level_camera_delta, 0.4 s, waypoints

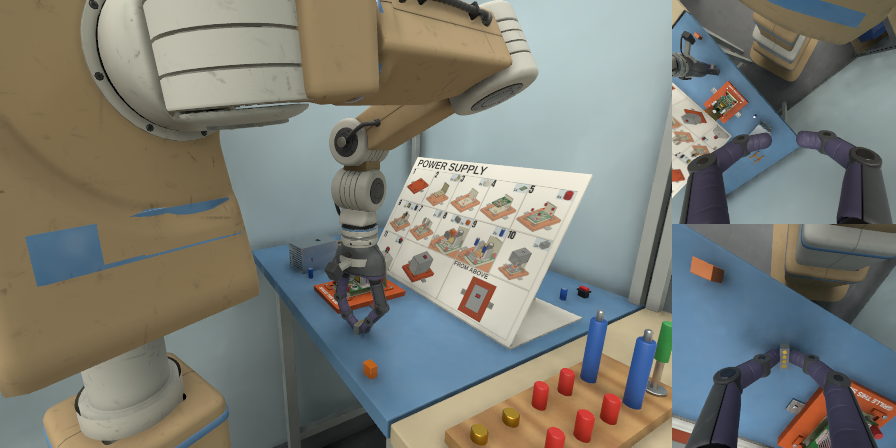R 33 333 550, 0 100 0, -80 0 60, 6, tips 0 -11 146, 0 11 146. L -223 -29 695, 0 100 0, -98 0 18, 25, tips 0 21 130, 0 -20 130. Base. Camera 350, -1 27 96, 100 3 0

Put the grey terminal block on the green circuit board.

R496476506500491500494t500508497i500488495 L500500500500500500499t500501500i500500500 B500500500
